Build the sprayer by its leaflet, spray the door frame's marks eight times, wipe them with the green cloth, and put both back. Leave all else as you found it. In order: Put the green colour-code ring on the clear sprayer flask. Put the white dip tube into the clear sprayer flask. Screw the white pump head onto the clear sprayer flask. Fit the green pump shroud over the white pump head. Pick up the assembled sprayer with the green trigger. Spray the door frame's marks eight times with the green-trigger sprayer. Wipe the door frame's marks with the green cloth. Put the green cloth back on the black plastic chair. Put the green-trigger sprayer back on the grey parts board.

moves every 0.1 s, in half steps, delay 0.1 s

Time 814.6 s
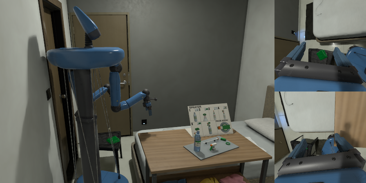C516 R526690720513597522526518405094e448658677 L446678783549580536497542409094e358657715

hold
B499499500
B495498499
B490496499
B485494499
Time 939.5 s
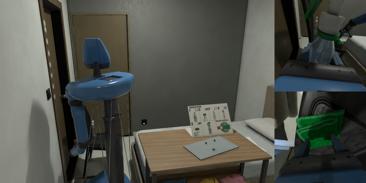C516 R417818824480594527420500441070e431717743 L346779726511517598599501489057e382717624

R497518502
R500512503
R500510500
R500510500
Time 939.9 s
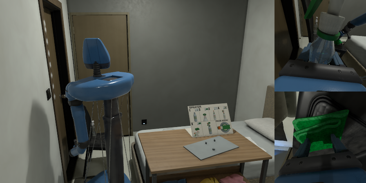C516 R416823825480594527420500441070e431715749 L346779726511517598599501489057e382717624

hold
hold
hold
R499506498500500500490
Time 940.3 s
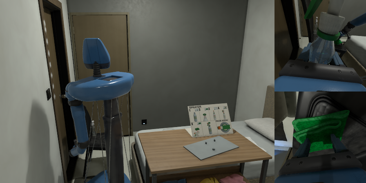C516 R416823826480594527419500441070e431715750 L346779726511517598599501489057e382717624

R500506497500500500490
R502508499500500500490
hold
R499506498
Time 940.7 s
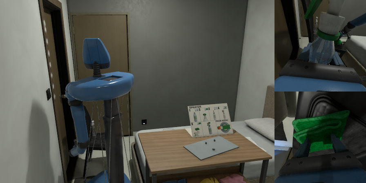C516 R416823826480594528419500441070e431715750 L346779726511517598599501489057e382717624

R499506496498500501490
R499508496498500501490
R500508497499500498490
hold
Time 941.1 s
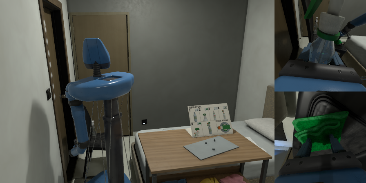C516 R416823826479594528419500441060e431715751 L346779726511517598599501489057e382717624

R499508496500500500490
R499508496498500501490
R499508496498500501490
R499508496500500500490
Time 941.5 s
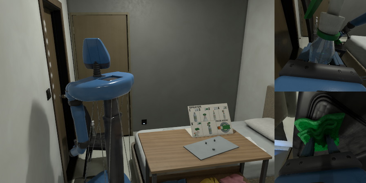C516 R416823826480594528419500441041e431715751 L346779726511517598599501489057e382717624

R501508494499500498490
R501508494497500500490
R499510496498500501490
R499510496500500500490
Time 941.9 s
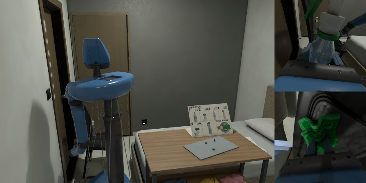C516 R416823826480594528419500441024e430715751 L346779726511517598599501489057e382717624

R499508496500500500490
hold
R501510494497500500491
R501510494497500500491
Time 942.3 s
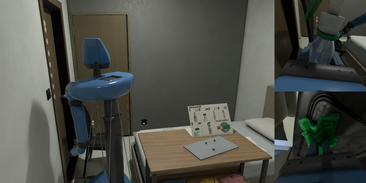C516 R416823826480594528419500441018e430715750 L346779726511517598599501489057e382717624

R499510496498500501491
R499508496498500501493
R501508494499500498492
R499510496499500498493
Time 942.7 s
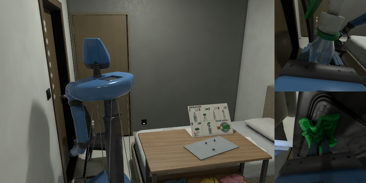C516 R416823826480594528419500441015e431715751 L346779726511517598599501489057e382717624

hold
R500508493498500501500
hold
R499510496
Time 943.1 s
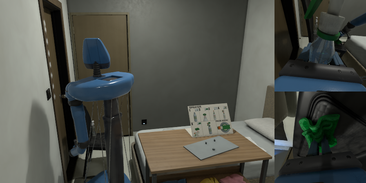C516 R416823826480594528419501441014e430715750 L346779726511517598599501489057e382717624

hold
hold
hold
hold
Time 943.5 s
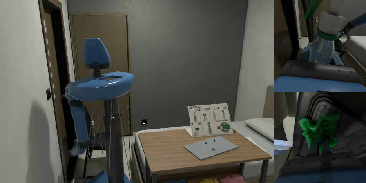C516 R416823826480594528419500441014e430715751 L346779726511517598599501489057e382717624

R499476496
R499440496
R500410500
R499392506
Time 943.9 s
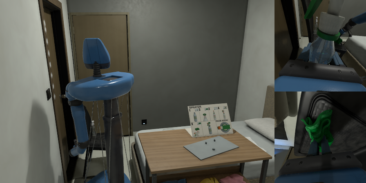C516 R416817826480594527419500441014e431717744 L346779726511518598599501489057e382717624

R498384521510504503500
R498384541518508504500
R497384560525512507500
R495380571529514509500
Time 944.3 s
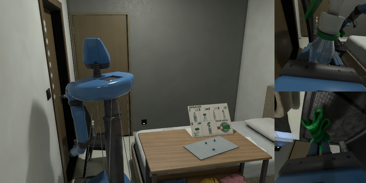C516 R416790832480591537417504444014e431718733 L346779726511517598599501489057e382717624

R493376572532514509500
R491374569534512509500
R488372561534512509500
R485368551534510512500
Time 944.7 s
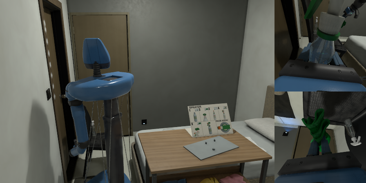C516 R415767845479580556412510453014e431718733 L346779726511518598599501489057e382717624

R481366539532508513500
R477364529532508513500
R470364517531504515500
R462368506529500516500
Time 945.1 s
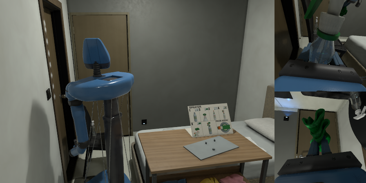C516 R410733855476559577408512462014e431718733 L346779726511518598599501489057e382717624

R452372496529498516500
R443376483527496517500
R430386469525490517500
R419398458520486517500
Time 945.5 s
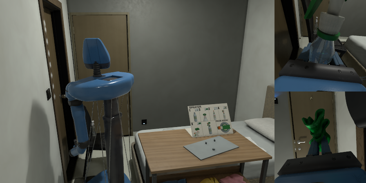C516 R400709854469541586408509462014e430718732 L346779726511518598599501489057e382717624

R411410447517482517500
R406422437516478515500
R402436428512474513500
R398448419508472511500
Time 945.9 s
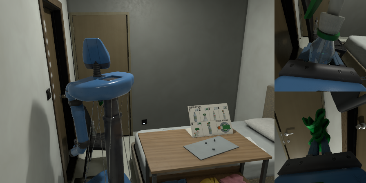C516 R378687841452523585414504450014e430718730 L346779726511518598599501489057e382717624

R396458413506470511500
R397464407506468511500
R400472402503468508500
R405478398502466506500
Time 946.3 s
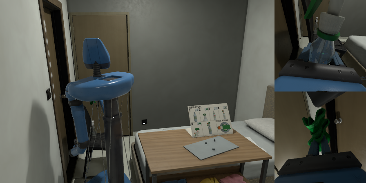C516 R356678821434515573426501433014e430718727 L346779726511518598599501489057e382717624

R408480392502464506500
R412482388502464506500
R419484383501464504500
R427484377501464504500
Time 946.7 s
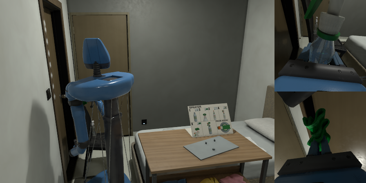C516 R336673798417511555445499417014e431718726 L346779726511518598599501489057e382717624

R432486374501464504500
R437486370501464502500
R441486370501462502500
R448486369501462504500
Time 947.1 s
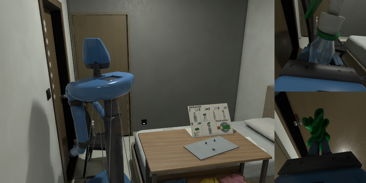C516 R322669770406508533467499406013e430718725 L346779726511518598599501489057e382717624

R460484368501464504500
R471482367501466504500
R481482367501466504500
R489482367501466504500
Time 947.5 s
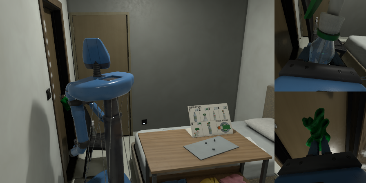C516 R314666745401505511489499401013e428718725 L346779726511518598599501489057e382717624

R493482366501466504500
R494482368501466504500
R495482372501466504500
R495484382501468504500
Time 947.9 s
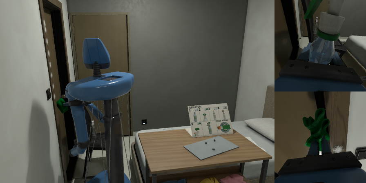C516 R312662717401501488512499401013e426718725 L346779726511518598599501489057e382717624

R496490411501476502500
R497494445501484502500
R497498472
R500498490500496500500
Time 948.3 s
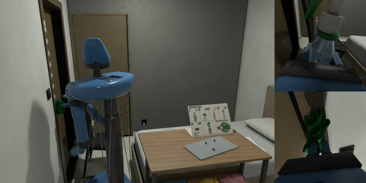C516 R311659696404499470530500404013e421718723 L346779726511517598599501489057e382717624

R500500497
hold
hold
hold
R500500500500498500500
